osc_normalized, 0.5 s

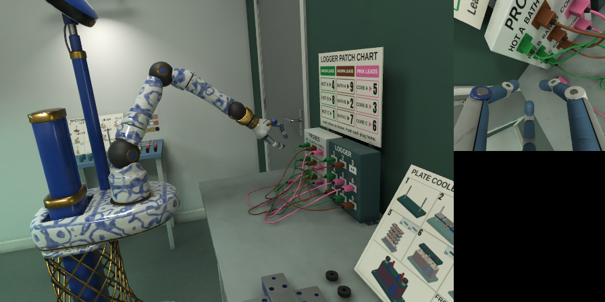R 699 129 193, 76 8 -65, -64 -7 -76, 39, tips 0 -28 147, 24 13 147, -24 14 147. Base. Camera 257 -1191 547, 14 95 -26, 98 -18 -10

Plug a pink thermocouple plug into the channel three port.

[0.089, -0.053, -0.462, -0.003, 0.006, -0.005, 0.45, 0.000, 0.000, 0.000, 0.000, 0.000, 0.000, 0.000, 0.000, 0.000, 0.000, 0.000, 0.000]
